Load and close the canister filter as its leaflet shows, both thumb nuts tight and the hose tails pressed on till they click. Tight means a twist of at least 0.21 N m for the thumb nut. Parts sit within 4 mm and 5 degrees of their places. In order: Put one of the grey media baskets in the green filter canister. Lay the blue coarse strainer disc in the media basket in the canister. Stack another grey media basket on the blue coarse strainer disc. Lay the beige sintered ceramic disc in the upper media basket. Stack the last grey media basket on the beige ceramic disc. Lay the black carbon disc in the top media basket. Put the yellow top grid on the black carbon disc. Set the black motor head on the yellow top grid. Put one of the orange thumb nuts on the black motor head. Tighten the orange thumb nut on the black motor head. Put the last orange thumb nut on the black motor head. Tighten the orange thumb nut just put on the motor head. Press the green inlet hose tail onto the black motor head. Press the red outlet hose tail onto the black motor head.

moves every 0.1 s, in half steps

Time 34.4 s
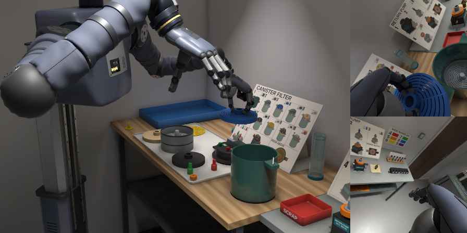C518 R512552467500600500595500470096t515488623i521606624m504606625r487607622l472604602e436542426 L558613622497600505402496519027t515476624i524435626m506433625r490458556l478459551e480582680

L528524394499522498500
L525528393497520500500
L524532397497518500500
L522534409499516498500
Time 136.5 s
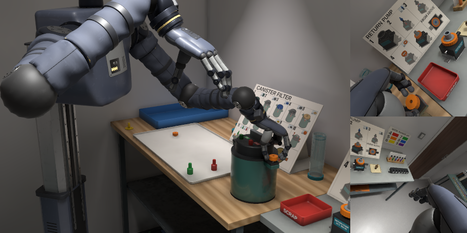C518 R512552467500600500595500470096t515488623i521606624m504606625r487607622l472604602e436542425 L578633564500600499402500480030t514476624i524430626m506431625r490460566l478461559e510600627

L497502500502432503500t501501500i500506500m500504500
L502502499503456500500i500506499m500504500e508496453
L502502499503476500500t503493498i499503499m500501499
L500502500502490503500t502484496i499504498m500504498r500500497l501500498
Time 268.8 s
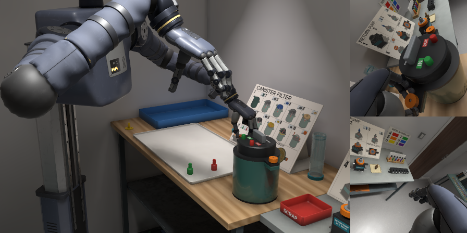C518 R512552467500600500595500470096t515488623i521606624m504606625r487607622l472604602e436542425 L560634612501600500413501549023t515473625i524434625m506436625r490459556l478459551e486573684

Lt500503500i500497500m500497500
Lt500504500i500496500m500496500
Lm500495500r500500503l500500502
Lr500501504l501501505
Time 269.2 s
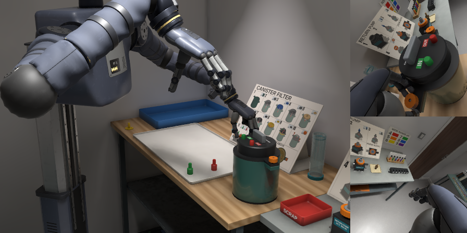C518 R512552467500600500595500470096t515488623i521606624m504606625r487607622l472604602e436542426 L560634612501600500413501549032t515477625i524430625m506431625r491460558l478460553e486573684

L500500500500498500500r500500506l501501504
L500500500500488500500r500500505
L500500500500474500500r500500502l500500502
L500500500500450500500r500500502
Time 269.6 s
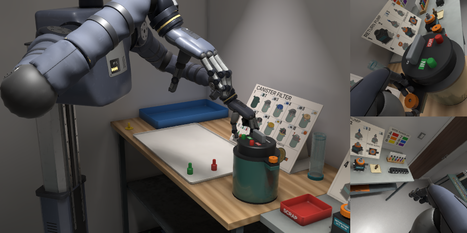C518 R512552467500600500595500470096t515488623i521606624m504606625r487607622l472604602e436542426 L560634612501600500407500536033t514477625i524430625m506430625r491460563l478460557e485575683

L500500500501430502500r500500502l500500502
L500498500500420500500t501500500l500500502
L500498500500414500500r499500502e503580429
L500500500502412499500
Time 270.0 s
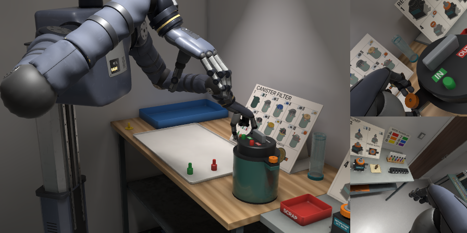C518 R512552467500600500595500470096t515488623i521606624m504606625r487607622l472604602e436542426 L560634612500600499403500476033t515477625i524430625m506429625r490460566l478460559e483592671

L502500499503414500500t500495500i500504500m500505500l501501501
L500500497501422502500t500489500i500505500
L500500497500434500500t500495500i500505500m500505500
L500500500502452499500t500501500i500505500m500505500
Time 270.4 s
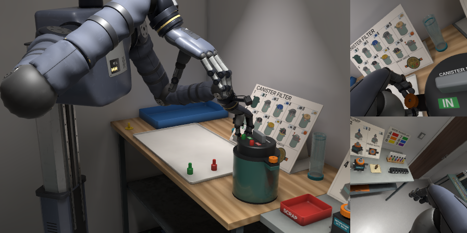C518 R512552466500600500595500470096t515488623i521606624m504606625r487607622l472604602e436542426 L560634612501600499429500429023t514473625i524435626m506434626r490460566l479461560e487604653

L501500502503470500500t501498499i500503500m500501500
L500500500501486502500t501490498i499502499m500503499r500499499l500500499
L500500500500498500500t502483495i499504498m500505497r500500497l500500498e506496501
L498500501500508500500t503480494i499507497m500508496l501500497
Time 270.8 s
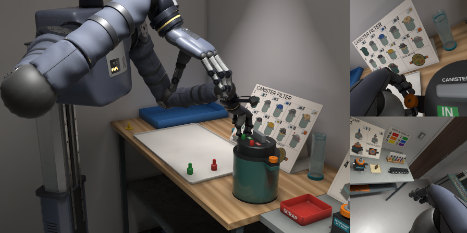C518 R512552466500600500595500470096t515488623i521606624m504606625r487607622l472604602e436542425 L560634612500600500435500424020t514471624i524436625m506436625r490460565l479461558e489606649

L500500503500518500500r500500497
L501500502500540500500r500500497l501499497
L501498502500560500500t501483495r500500497
L501498502500578500500r500500497l500500498
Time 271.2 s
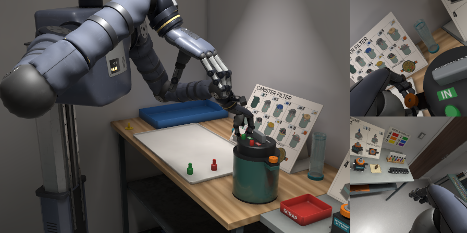C518 R512552466500600500595500470096t515488623i521606624m504606625r487607622l472604602e436542425 L560634612500600500413500450020t515471624i524436625m507436625r490460561l479460555e486602658

L501500502500588500500r500499497l500500498e484430596
L501500502500592500500
L501498502500590500500t500482495r500499497l500499498
L501498502497582500500
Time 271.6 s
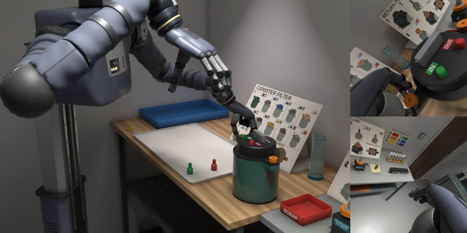C518 R512552467500600500595500470096t515488623i521606624m504606625r487607622l472604602e436542425 L560634612500600501401500515020t515471624i524436625m507436625r490459558l478460552e484586677

L501498502497572500500
L501498502499552498500r500499499l500499499
L503498500499534498500t500487496i499506498m499505498
L502498499500518500500t500496499i500502500m500502500
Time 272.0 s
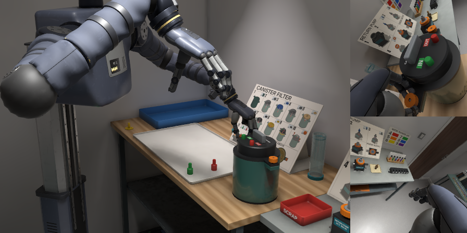C518 R512552467500600500595500470096t515488623i521606624m504606625r487607622l472604602e436542425 L560634612500600500412500548020t515471624i524435625m506436625r490458557l478459551e486573684

L500498500500508500500t500501500i500499500m500499500r500501500l500501501
Lt500502500i500498500m501498500
L500500500t500503500i500497500m500497500
Lt500504500i500496500m500496500
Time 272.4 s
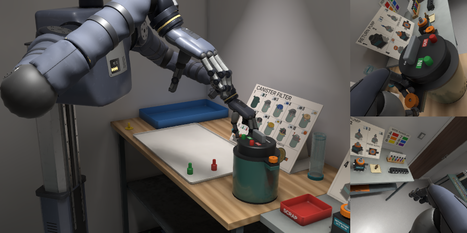C518 R512552467500600500595500470096t515488623i521606624m504606625r487607622l472604602e436542425 L560634612500600500413500549027t515474625i524433625m507433625r490460557l478460552e486572684

L500500500i500498500
Lt500502500i500499500r500500503l501501502
Li500499500m500499500r500501504l501502503
L500500500500488500500r500500507l501501505
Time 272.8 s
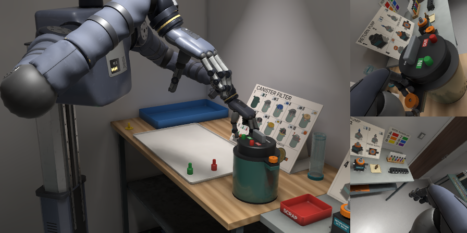C518 R512552467500600500595500470096t515488623i521606624m504606625r487607622l472604602e436542425 L560634612500600500412500548031t515477625i524430625m507430625r490460560l479461555e486572684

L500500500500472500500i499499500
L499500498500450500500
L500500500500432500500r500500502l500500502
L500500500500420500500
